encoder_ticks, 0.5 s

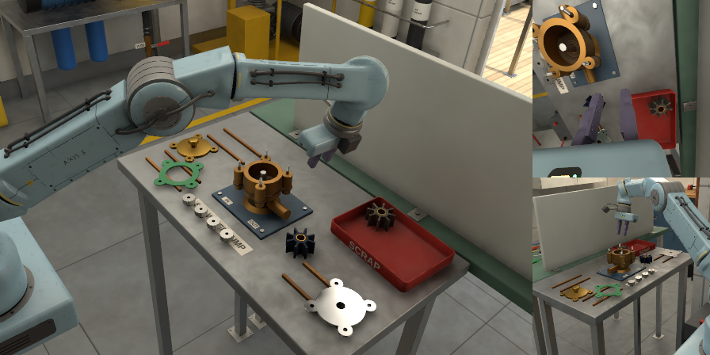R joints 28 53 2 43 -20 111 29, 663 -247 142, 2 32 -95, 100 -5 0, 26. Torso joints 478. Base. Camera 31 -811 717, 52 61 -60, 78 -63 4
2364,2653,2068,2541,1816,3310,2381,26,478,0,0,2048

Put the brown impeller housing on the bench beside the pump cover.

2331,2534,2158,2773,1694,3173,2088,23,478,0,0,2048
